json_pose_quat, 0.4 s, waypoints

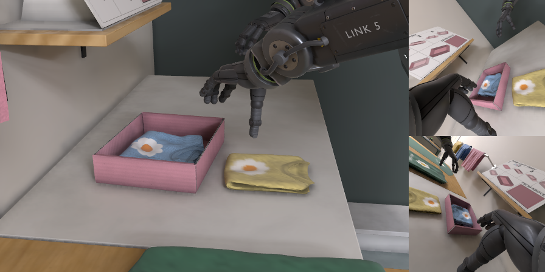R 425 -191 186, 19 24 -95, 59 74 30, 81, tips 13 -11 103, 18 89 104, 4 89 105, -11 90 102, -23 86 87. L 396 260 186, 22 -22 -95, -69 65 -31, 81, tips 12 10 103, 18 -88 105, 3 -90 105, -11 -90 102, -24 -88 86. Base. Camera 264 964 429, 24 -90 -37, -97 -25 -1
{"right": {"position": [0.425, -0.191, 0.186], "rotation": [0.050, 0.326, 0.933, 0.146], "gripper": 0.081, "thumb": [0.013, -0.011, 0.103], "index": [0.018, 0.089, 0.104], "middle": [0.004, 0.089, 0.105], "ring": [-0.011, 0.090, 0.102], "little": [-0.023, 0.086, 0.087]}, "left": {"position": [0.396, 0.260, 0.186], "rotation": [0.060, -0.390, 0.907, -0.144], "gripper": 0.081, "thumb": [0.012, 0.010, 0.103], "index": [0.018, -0.088, 0.105], "middle": [0.003, -0.090, 0.105], "ring": [-0.011, -0.090, 0.102], "little": [-0.024, -0.088, 0.086]}, "base": [0.000, 0.000, 0.000]}

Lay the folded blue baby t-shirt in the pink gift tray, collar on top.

{"done": true}
